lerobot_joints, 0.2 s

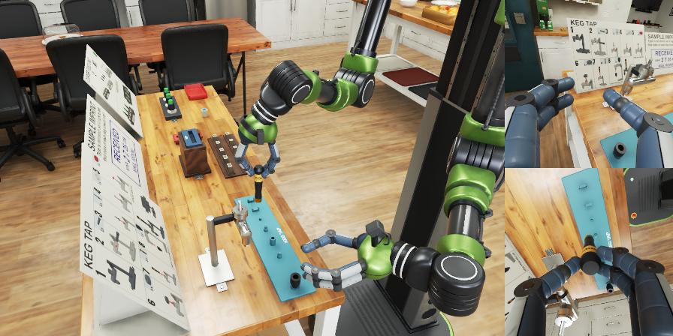R joints -35 14 102 -26 -85 -142, 524 26 200, 0 0 -100, -99 14 0, 16, tips 0 -17 145, 12 17 146, -12 15 147. L joints 45 -4 94 82 -105 4, 515 330 205, 92 -34 -17, -34 -94 0, 36, tips 0 27 145, 12 -26 147, -12 -26 146. Torso joints 798. Base. Camera 738 747 735, -22 -79 -57, -96 28 -1
{"right_j1.pos": -34.5, "right_j2.pos": 14.0, "right_j3.pos": 102.5, "right_j4.pos": -26.0, "right_j5.pos": -85.1, "right_j6.pos": -142.2, "right_grip.pos": 12, "right_thumb_x.pos": 0.0, "right_thumb_y.pos": -16.7, "right_thumb_z.pos": 144.8, "right_index_x.pos": 11.5, "right_index_y.pos": 17.4, "right_index_z.pos": 146.2, "right_middle_x.pos": -11.5, "right_middle_y.pos": 14.5, "right_middle_z.pos": 146.7, "left_j1.pos": 45.0, "left_j2.pos": -3.8, "left_j3.pos": 93.7, "left_j4.pos": 82.1, "left_j5.pos": -105.4, "left_j6.pos": 4.2, "left_grip.pos": 28, "left_thumb_x.pos": 0.0, "left_thumb_y.pos": 26.8, "left_thumb_z.pos": 145.4, "left_index_x.pos": 11.5, "left_index_y.pos": -26.0, "left_index_z.pos": 146.9, "left_middle_x.pos": -11.5, "left_middle_y.pos": -26.2, "left_middle_z.pos": 146.4, "t1.pos": 797.5, "forward.pos": 0.0, "left.pos": 0.0, "turn_left.pos": 0.0}

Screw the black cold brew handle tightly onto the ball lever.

{"right_j1.pos": -35.9, "right_j2.pos": 21.6, "right_j3.pos": 103.4, "right_j4.pos": -24.0, "right_j5.pos": -91.5, "right_j6.pos": -148.7, "right_grip.pos": 0, "right_thumb_x.pos": 0.0, "right_thumb_y.pos": -7.3, "right_thumb_z.pos": 141.6, "right_index_x.pos": 11.5, "right_index_y.pos": 9.5, "right_index_z.pos": 143.3, "right_middle_x.pos": -11.5, "right_middle_y.pos": 7.0, "right_middle_z.pos": 143.6, "left_j1.pos": 45.0, "left_j2.pos": -3.8, "left_j3.pos": 93.7, "left_j4.pos": 82.1, "left_j5.pos": -105.4, "left_j6.pos": 4.2, "left_grip.pos": 29, "left_thumb_x.pos": 0.0, "left_thumb_y.pos": 27.2, "left_thumb_z.pos": 145.4, "left_index_x.pos": 11.5, "left_index_y.pos": -26.7, "left_index_z.pos": 146.3, "left_middle_x.pos": -11.5, "left_middle_y.pos": -26.0, "left_middle_z.pos": 146.4, "t1.pos": 797.6, "forward.pos": 0.0, "left.pos": 0.0, "turn_left.pos": 0.0}
